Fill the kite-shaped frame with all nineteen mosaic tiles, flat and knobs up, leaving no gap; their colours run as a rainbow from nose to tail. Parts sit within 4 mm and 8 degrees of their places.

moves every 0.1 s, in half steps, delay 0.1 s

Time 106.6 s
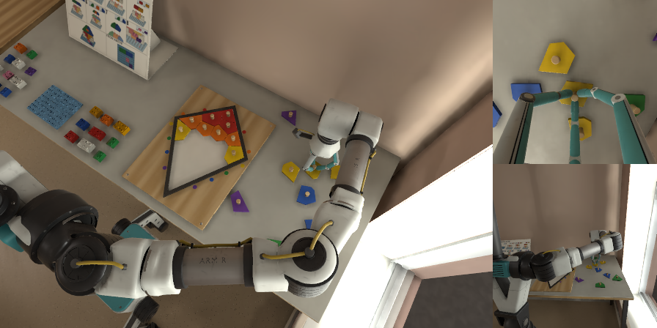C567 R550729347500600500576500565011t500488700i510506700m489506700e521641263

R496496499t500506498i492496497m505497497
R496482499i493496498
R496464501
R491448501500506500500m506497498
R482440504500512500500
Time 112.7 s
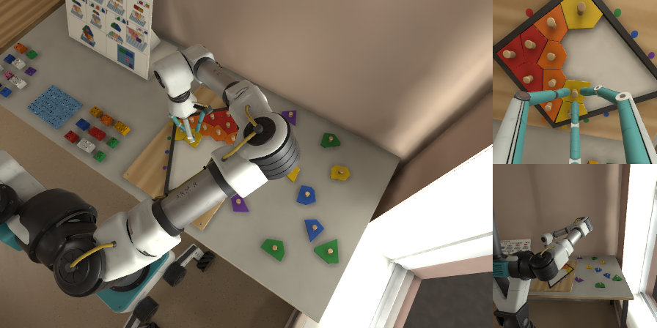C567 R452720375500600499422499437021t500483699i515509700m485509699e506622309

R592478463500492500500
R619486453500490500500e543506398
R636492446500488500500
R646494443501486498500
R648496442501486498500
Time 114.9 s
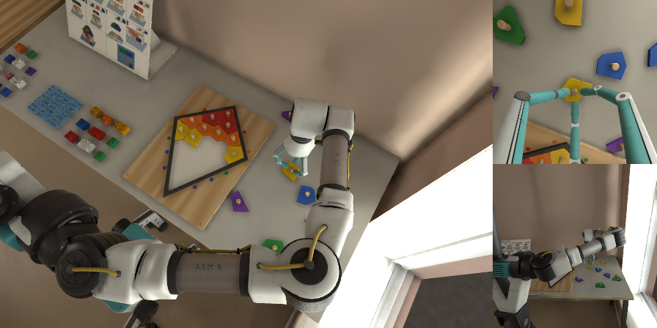C567 R532723345500600500440500420021t500483699i515509700m485509699e520634258

R497528501
R497530501t500502500i497498499m502499500e502510507
R496520499t500504500i495497499m504497500e501504504
R496510499i495497500
Rt500504500i496498500m504498500
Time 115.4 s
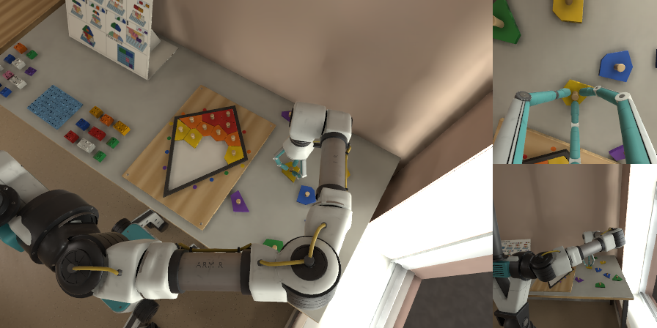C567 R532729345500600500440500420015t500486699i512507699m488507699e520635258

Rt500504500i496498500m504498500
Rt500499500i499500500m501500500
Rt500503499i494497498m505497498
Rt500506498i491495496m509495496
R498494499
R498482499
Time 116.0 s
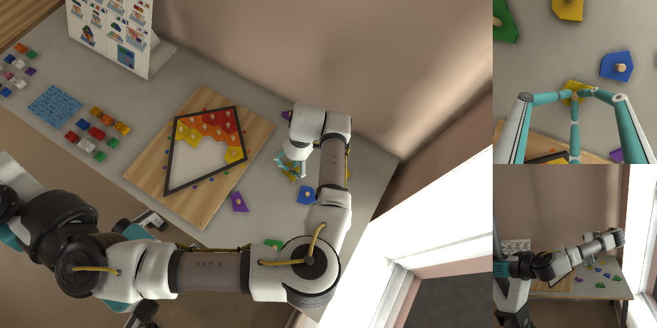C567 R532729345500600500440500420009t500488699i509505699m490506699e520635259

R496464501
R489448503500504500500
R479440506500508500500
R458442513500520500500
R434448522500532500500
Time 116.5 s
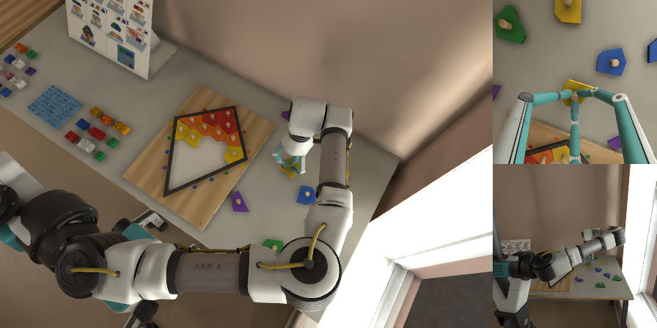C567 R529720346500600500436500423009t500488699i509505699m490505699e519632258

R402460535500548500500e497476533
R375472545500560500500e496472549
R354486550499570502500e494472568
R342492555499576502500e491468577
R336496555499580502500
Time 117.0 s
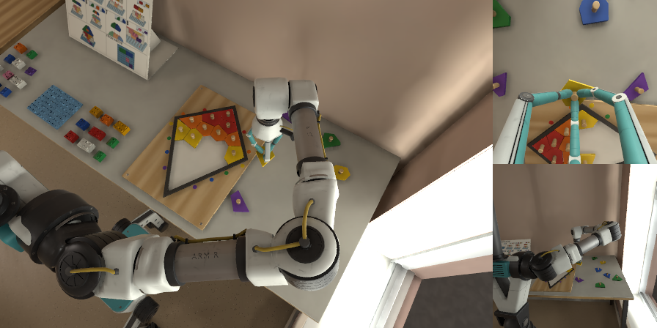C567 R503714355500600500410500457009t500488699i509505699m490505699e518625269

R335498557500582500500
R341500554500580500500
R350502551500574500500e468474607
R372508542501564503500e470482591
R398514533501552503500e473490573
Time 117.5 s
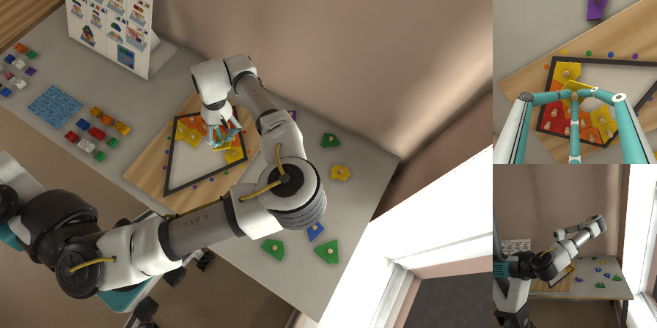C567 R471715367501600499401501512009t500488699i509505699m490505699e512618292

R429524523501536503500e482504553
R456532513502522501500e490512535
R477538505e497518522
R491538501
R496526501
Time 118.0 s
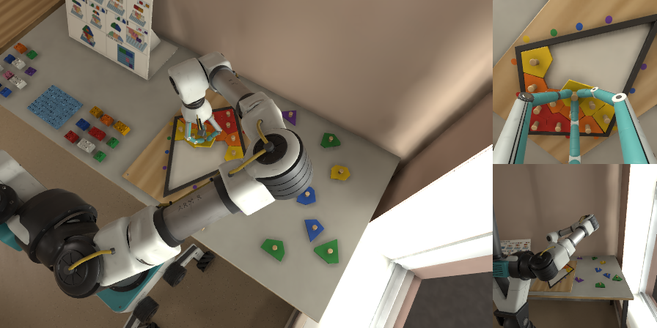C567 R461722370500600500404500529009t500488699i509505699m490505699e509620301

hold
hold
hold
hold
R498502499
R498504499498502499500
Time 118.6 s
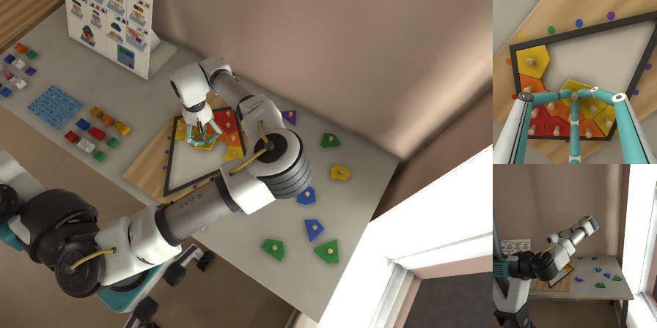C567 R461724370500600500404500529009t500488699i509505699m490505699e509621301

R497510501
R496512501t500506498i492497498m508496497
R496512501
R497510501
R497506503
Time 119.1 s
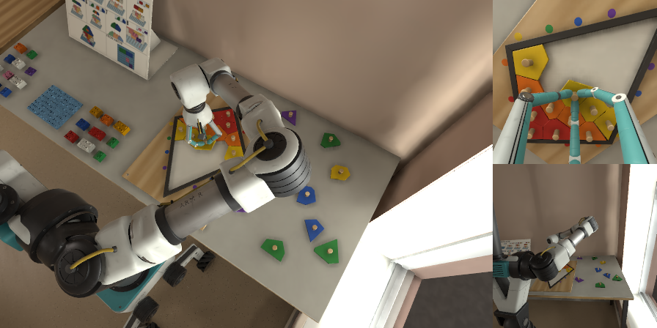C567 R461727370500600499404500529009t500489699i509506700m490506699e509622303

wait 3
Rt500504499i494497498m506497498
Rt500501499i498499499m502499499
Rt500499500i501500500m499500500
Rt500499500i501501500m499501500
Rt500498500i501501500m498501500
R498498499t500498500i502501500m498501500
Rt500497500i503502500m497502500
Ri504502500
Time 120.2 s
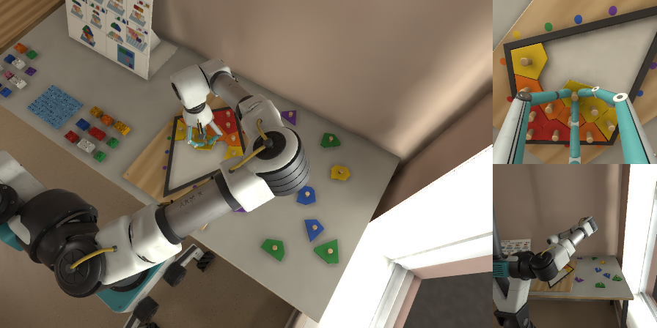C567 R461727370500600499404500529016t500485699i512507700m487508699e509622303

Rt500498500m498501500
hold
R498496499
R498482499
R498466499
R505456497
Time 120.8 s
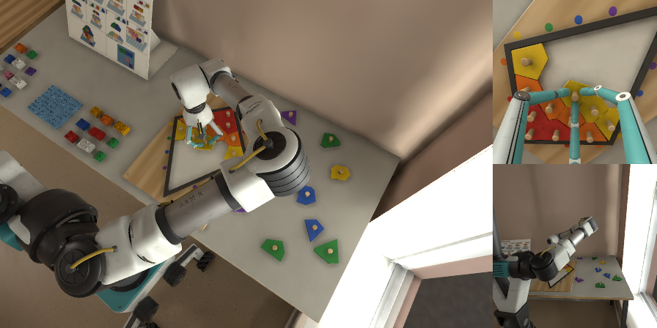C567 R461726370500600499404501529021t500483699i515509700m485509699e509621303

R515454494
R539462490
R565470484
R597478475e528504423
R623486467
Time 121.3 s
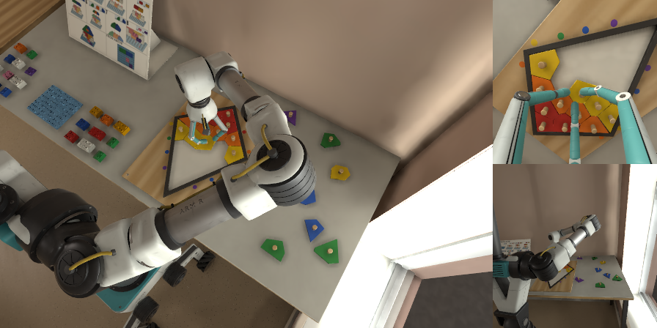C567 R469718368500600500404500529021t500483699i515509700m485509699e512620293

R639492462
R649496459
R652498460
R652498460e516524427
R652498460501500498500e511520436
